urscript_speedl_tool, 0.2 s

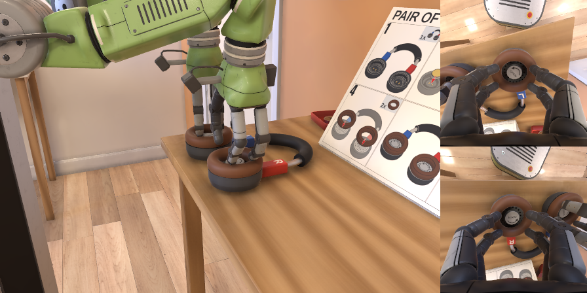R 18 246 611, -8 97 23, -35 -24 90, 40, tips 18 -28 147, 18 28 147, -18 28 147, -18 -29 147. L -31 253 742, 1 100 0, -9 0 100, 50, tips 19 34 147, 18 -32 146, -18 -35 146, -18 34 146. Base. Camera 317, -1 38 93, 100 3 0

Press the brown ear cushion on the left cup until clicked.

speedl(in_tool([0.003, 0.001, -0.001, 0.00, 0.00, 0.00]), a=5) # right
rq_move(161) # right
set_thumb([0.000, 0.000, 0.000]) # right
set_index([0.000, 0.000, 0.000]) # right
set_middle([0.000, 0.000, 0.000]) # right
set_ring([0.000, 0.000, 0.000]) # right
speedl(in_tool([0.002, 0.000, 0.023, 0.00, 0.00, 0.00]), a=5) # left
rq_move(147) # left
set_thumb([0.000, 0.000, 0.000]) # left
set_index([0.000, -0.007, 0.001]) # left
set_middle([0.000, 0.007, 0.002]) # left
set_ring([0.000, 0.000, 0.000]) # left
set_base([0.000, 0.000, 0.00])
